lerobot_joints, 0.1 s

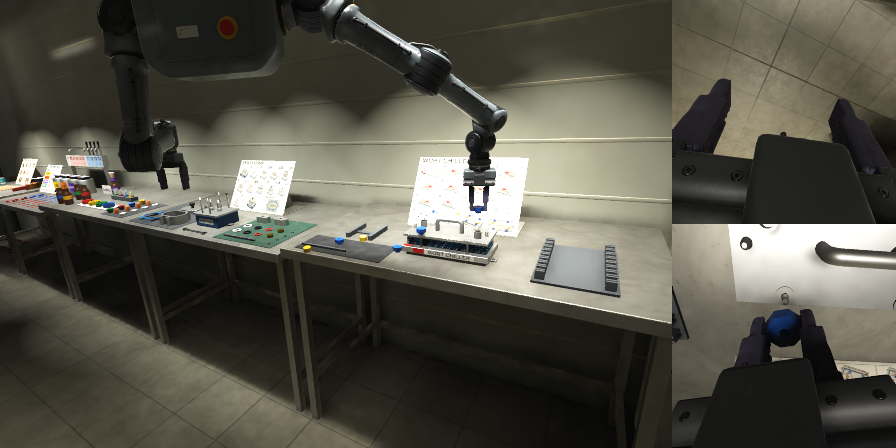R joints -25 53 24 53 -63 -22 -132, 157 -718 157, 0 -1 -100, 29 96 -1, 30. L joints -12 2 13 114 19 -104 -48, 342 361 259, 0 0 -100, -29 -96 0, 94. Torso joints 762. Base. Camera -1034 -328 505, 95 6 -30, 4 -100 -8
{"right_j1.pos": -25.2, "right_j2.pos": 52.7, "right_j3.pos": 24.1, "right_j4.pos": 52.7, "right_j5.pos": -63.2, "right_j6.pos": -22.5, "right_j7.pos": -131.7, "right_grip.pos": 32, "left_j1.pos": -12.0, "left_j2.pos": 2.0, "left_j3.pos": 12.7, "left_j4.pos": 114.2, "left_j5.pos": 19.1, "left_j6.pos": -103.7, "left_j7.pos": -47.8, "left_grip.pos": 100, "t1.pos": 761.5, "forward.pos": 0.0, "left.pos": 0.0, "turn_left.pos": 0.0}

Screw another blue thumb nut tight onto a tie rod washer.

{"right_j1.pos": -25.0, "right_j2.pos": 52.7, "right_j3.pos": 23.9, "right_j4.pos": 52.5, "right_j5.pos": -63.1, "right_j6.pos": -22.5, "right_j7.pos": -131.8, "right_grip.pos": 1, "left_j1.pos": -12.0, "left_j2.pos": 2.0, "left_j3.pos": 12.7, "left_j4.pos": 114.2, "left_j5.pos": 19.1, "left_j6.pos": -103.7, "left_j7.pos": -47.8, "left_grip.pos": 100, "t1.pos": 761.5, "forward.pos": 0.0, "left.pos": -0.2, "turn_left.pos": 0.0}
